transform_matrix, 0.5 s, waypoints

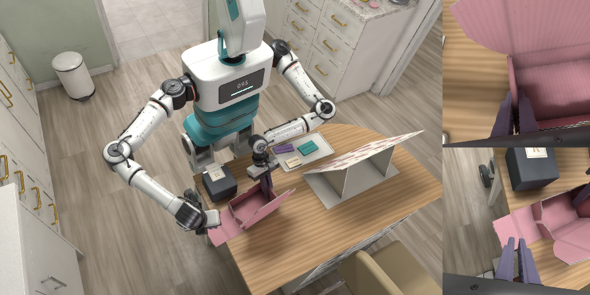R 463 -319 115, -8 36 -93, 44 85 29, 8. L 433 -20 19, 47 2 -88, 5 -100 0, 9. Base. Camera 834 -520 1183, -50 31 -81, 52 85 1
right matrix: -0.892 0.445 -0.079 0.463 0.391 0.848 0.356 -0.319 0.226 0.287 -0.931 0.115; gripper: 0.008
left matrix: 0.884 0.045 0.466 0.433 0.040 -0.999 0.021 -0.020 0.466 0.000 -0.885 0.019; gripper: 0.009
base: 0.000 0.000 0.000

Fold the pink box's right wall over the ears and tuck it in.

right matrix: -0.999 -0.035 -0.004 0.461 -0.035 0.987 0.154 -0.359 -0.001 0.154 -0.988 0.082; gripper: 0.009
left matrix: 0.883 0.046 0.466 0.433 0.125 -0.982 -0.140 -0.017 0.452 0.182 -0.873 0.035; gripper: 0.006
